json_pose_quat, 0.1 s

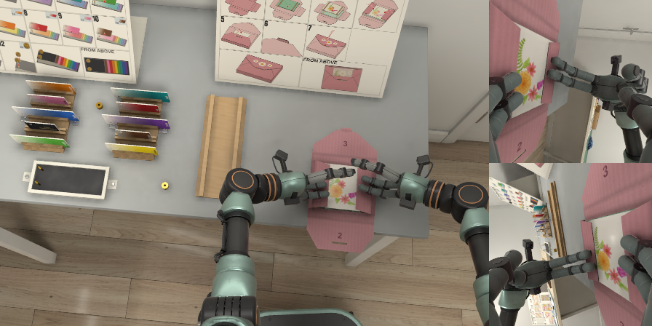R 489 -98 77, 42 84 -36, -15 -33 -93, 101, tips 0 -60 145, 12 59 147, -12 59 147. L 474 -33 79, 14 -92 -36, 6 -35 93, 100, tips 0 60 145, 12 -57 146, -12 -58 147. Base. Camera 141 188 1308, 30 -2 -95, -4 -100 0
{"right": {"position": [0.489, -0.098, 0.077], "rotation": [0.550, -0.804, 0.185, -0.132], "gripper": 0.101, "thumb": [0.000, -0.060, 0.145], "index": [0.012, 0.059, 0.147], "middle": [-0.012, 0.059, 0.147]}, "left": {"position": [0.474, -0.033, 0.079], "rotation": [0.566, 0.821, 0.064, 0.041], "gripper": 0.100, "thumb": [0.000, 0.060, 0.145], "index": [0.012, -0.057, 0.146], "middle": [-0.012, -0.058, 0.147]}, "base": [0.000, 0.000, 0.000]}

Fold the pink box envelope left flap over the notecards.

{"right": {"position": [0.489, -0.098, 0.074], "rotation": [0.551, -0.803, 0.186, -0.131], "gripper": 0.106, "index": [0.012, 0.063, 0.146], "middle": [-0.012, 0.064, 0.145]}, "left": {"position": [0.474, -0.033, 0.074], "rotation": [0.564, 0.822, 0.063, 0.043], "gripper": 0.102, "thumb": [0.000, 0.059, 0.146], "index": [0.012, -0.059, 0.146], "middle": [-0.012, -0.059, 0.147]}}
